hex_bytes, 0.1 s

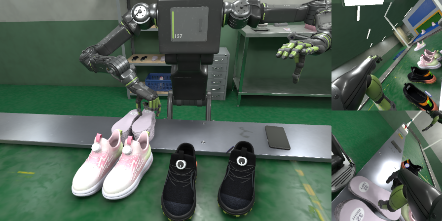R -83 432 804, -2 100 -10, 99 1 -15, 36, tips 15 12 124, 15 82 125, 6 44 75, -10 40 66, -22 39 60. L 354 218 636, -50 77 -39, 62 63 46, 96, tips 15 36 106, 21 -130 107, 4 -130 108, -13 -131 104, -31 -124 84. Camera 513, -1 46 89, 100 3 0

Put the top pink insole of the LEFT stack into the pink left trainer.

80080180D8008008009F3800800800800800800800800800800800800800800800800800800800800800000800800800800800800800800800800800800800800800
